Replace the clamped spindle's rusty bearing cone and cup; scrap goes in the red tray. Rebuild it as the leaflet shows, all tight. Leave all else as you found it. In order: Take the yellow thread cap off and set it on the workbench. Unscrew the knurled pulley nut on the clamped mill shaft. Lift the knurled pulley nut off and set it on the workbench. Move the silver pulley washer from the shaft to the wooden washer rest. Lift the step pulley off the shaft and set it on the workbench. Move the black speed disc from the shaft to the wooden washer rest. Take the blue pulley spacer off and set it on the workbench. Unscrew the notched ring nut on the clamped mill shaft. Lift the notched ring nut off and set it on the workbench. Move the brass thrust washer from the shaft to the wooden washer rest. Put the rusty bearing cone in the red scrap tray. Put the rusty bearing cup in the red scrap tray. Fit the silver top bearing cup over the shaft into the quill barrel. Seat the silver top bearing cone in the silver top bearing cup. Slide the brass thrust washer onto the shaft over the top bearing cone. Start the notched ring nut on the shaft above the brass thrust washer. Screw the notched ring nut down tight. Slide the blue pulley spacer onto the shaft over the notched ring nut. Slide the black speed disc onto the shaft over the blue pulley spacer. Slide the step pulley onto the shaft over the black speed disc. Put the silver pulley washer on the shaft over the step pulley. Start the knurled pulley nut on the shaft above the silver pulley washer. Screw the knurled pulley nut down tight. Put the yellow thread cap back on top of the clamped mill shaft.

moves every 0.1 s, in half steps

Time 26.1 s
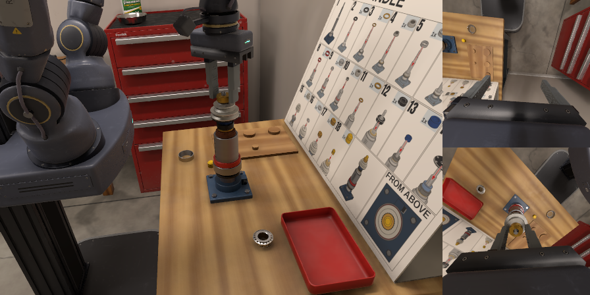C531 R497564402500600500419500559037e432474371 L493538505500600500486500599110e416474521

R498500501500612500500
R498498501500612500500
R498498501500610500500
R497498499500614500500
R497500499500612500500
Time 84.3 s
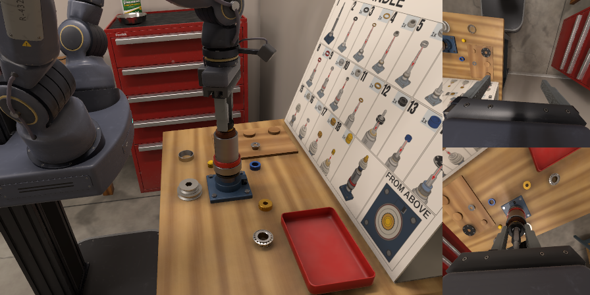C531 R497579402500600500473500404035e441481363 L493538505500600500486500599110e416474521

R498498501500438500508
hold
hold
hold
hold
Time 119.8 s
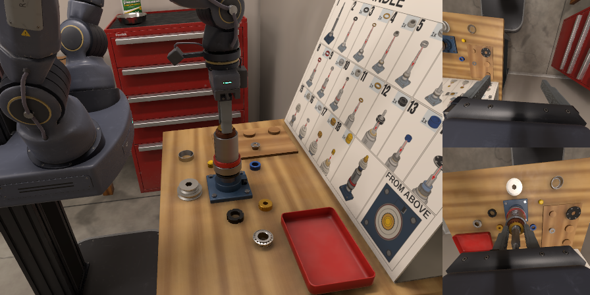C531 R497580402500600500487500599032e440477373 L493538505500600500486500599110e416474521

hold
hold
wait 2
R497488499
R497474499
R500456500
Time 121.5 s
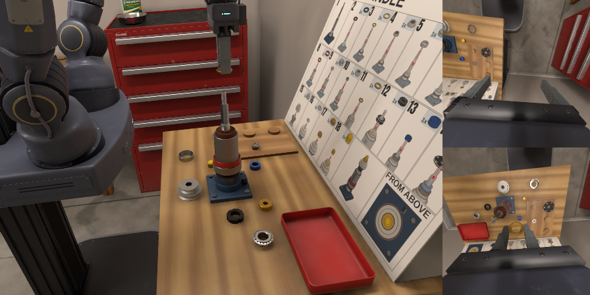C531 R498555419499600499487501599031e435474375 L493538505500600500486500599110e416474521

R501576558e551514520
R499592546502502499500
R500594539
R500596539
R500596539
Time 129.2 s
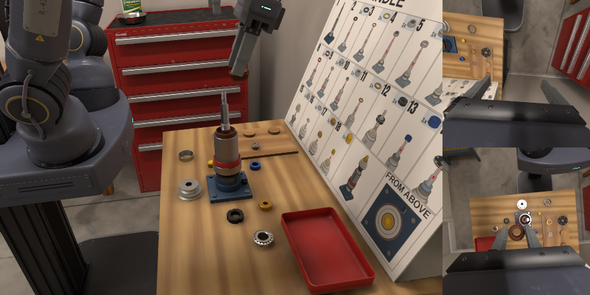C531 R505548392464593496487500599036e451482373 L493538505500600500486500599110e416474521

R555562437
R548576447
R545582450
R545586452
R543584452
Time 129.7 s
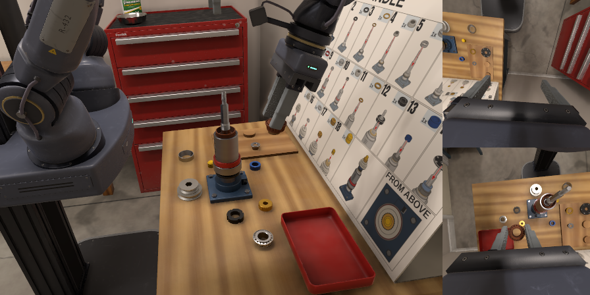C531 R519568377464593496487500599036e465493371 L493538505500600500486500599110e416474521

R542584453
R542586453
R543584452
R543584452
R538586459
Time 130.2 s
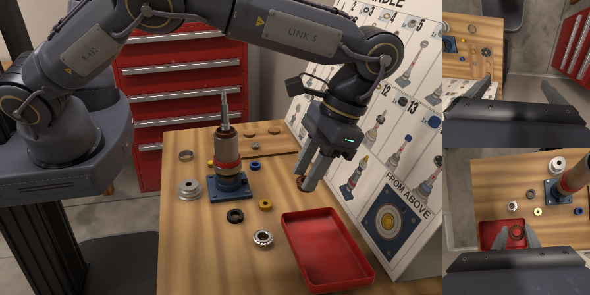C531 R532592364464593496487500599036e478512369 L493538505500600500486500599110e416474521

R529580469
R516564481
R505544491
R500520500
hold
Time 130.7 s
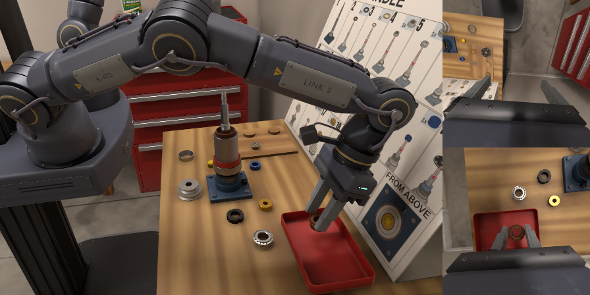C531 R536607360464593495487500599036e484524368 L493538504500600500486500599110e416474521

hold
hold
hold
R498506501
R498516501
R498526501
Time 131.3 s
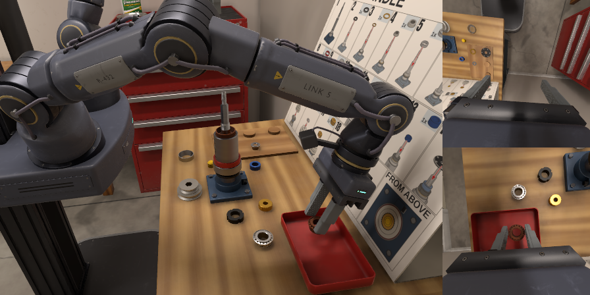C531 R536610360464593495487500599036e484525368 L493538505500600500486500599110e416474521

R498530501
R498526501
R497518499500502500513
R497508499
R498502501
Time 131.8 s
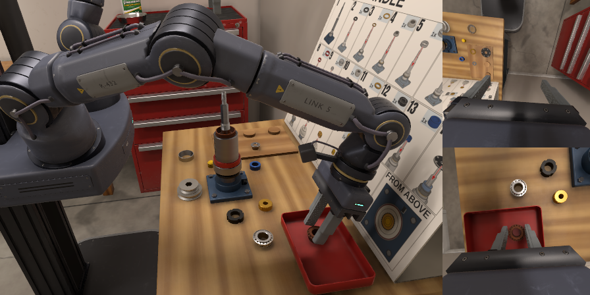C531 R536615360464593496488500599036e485529368 L493538504500600500486500599110e416474521

hold
hold
hold
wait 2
R496480501
R494460502500500500505
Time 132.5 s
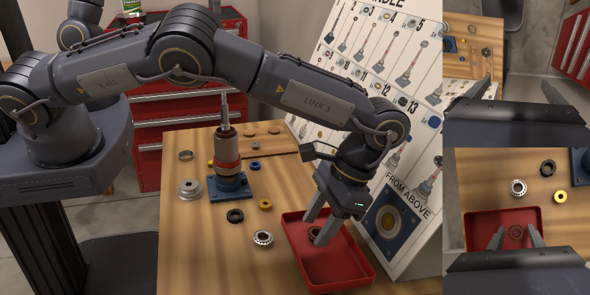C531 R536614360464593496488500599049e485528368 L493538504500600500486500599110e416474521

R487432512
R479414523
R467402537e464422501
R458406547
R454408551
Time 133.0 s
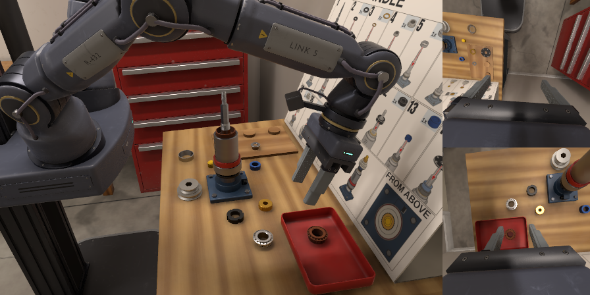C531 R530593367465593496488500599054e477510369 L493538504500600500486500599110e416474521

R454410551500500500500
R455410550
R455408550
R454408551
R452410552
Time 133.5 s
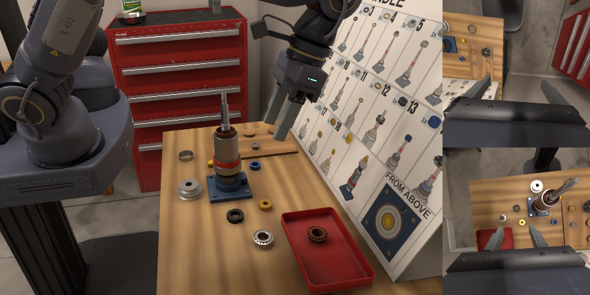C531 R519571379465594495488500599054e463492372 L493538505500600500486500599110e416474521

R452416552
R448424558
R439446568
R434476572
R448510558
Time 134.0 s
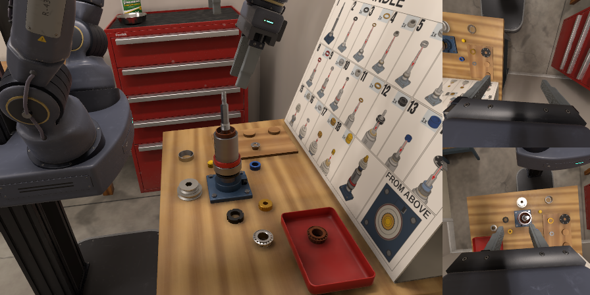C531 R502552397465594495488500599054e450481375 L493538505500600500486500599110e416474521

R462536541
R482556520
R492568507500498500500
R497572499
R497570499
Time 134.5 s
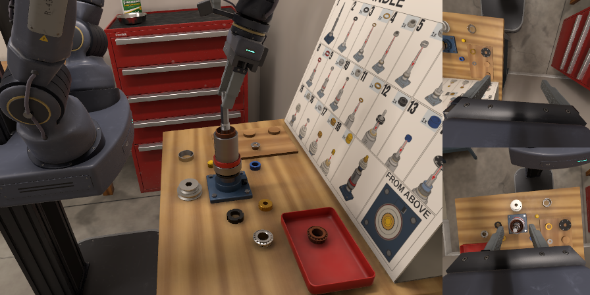C531 R497567402465593495487501599054e452482376 L493538505500600500486500599110e416474521

R497568499
R500562500
R500548500e524518495
R497528499
R497514499
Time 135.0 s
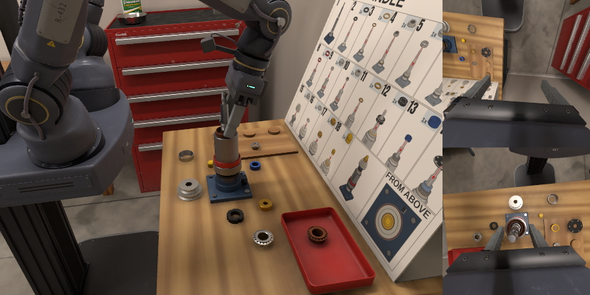C531 R497582402464593495487501599054e458486375 L493538505500600500486500599110e416474521

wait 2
R498498501500500500460
R498498501500500500460
R498498501500500500460
hold
R498498501500500500460
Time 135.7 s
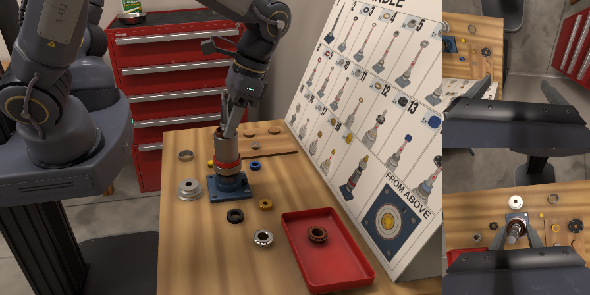C531 R497582402464593495487501599041e458486375 L493538505500600500486500599110e416474521

R498500501502500499490
R498500501502500499490
R498498501500500500490
hold
hold
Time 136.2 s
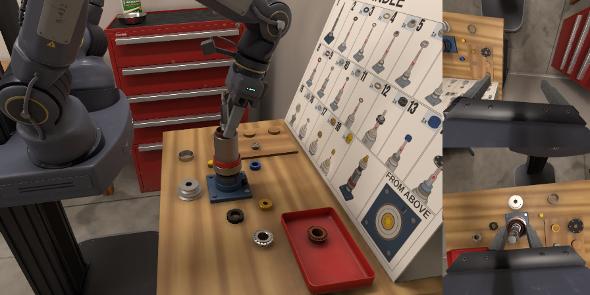C531 R498582402464593495487500599040e458486375 L493538505500600500486500599110e416474521

hold
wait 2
R498488501
R498472501
R498452501
R497438499
